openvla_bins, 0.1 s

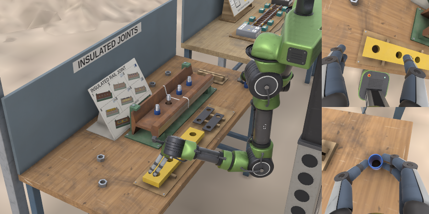R 531 -150 2814, 13 27 96, 98 10 -16, 28, tips 0 -22 146, 12 23 147, -12 22 147. L -5 230 1983, -37 55 75, 37 -65 66, 126, tips 0 75 145, 12 -74 147, -12 -74 147. Base. Camera 1415, 0 -84 -54

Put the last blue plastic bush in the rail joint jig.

128 128 128 128 128 128 26 128 128 128 128 127 127 128 129 128 128 128 128 128 128 128 255 128 128 128 128 128 128 128 128 128 128 128 128
